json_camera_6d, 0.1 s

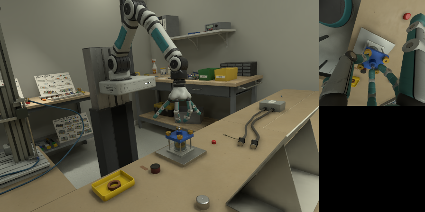R 99 60 965, 4 99 11, 24 9 -97, 33, tips 0 -25 146, 112 -36 130, 14 20 147, -14 20 147, -112 -37 129. Camera 465, -8 -97 -25
{"arm": {"position": [0.099, 0.060, 0.965], "rotation": [0.971, -0.066, 0.231, 0.236, 0.094, -0.967], "gripper": 0.033, "thumb": [0.000, -0.025, 0.146], "index": [0.112, -0.036, 0.130], "middle": [0.014, 0.020, 0.147], "ring": [-0.014, 0.020, 0.147], "little": [-0.112, -0.037, 0.129]}}

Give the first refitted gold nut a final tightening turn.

{"arm": {"position": [0.092, 0.063, 0.973], "rotation": [0.816, -0.102, 0.569, 0.574, 0.031, -0.818], "gripper": 0.034, "thumb": [0.000, -0.025, 0.147], "index": [0.113, -0.037, 0.129], "middle": [0.014, 0.020, 0.147], "ring": [-0.014, 0.020, 0.147], "little": [-0.112, -0.037, 0.129]}}
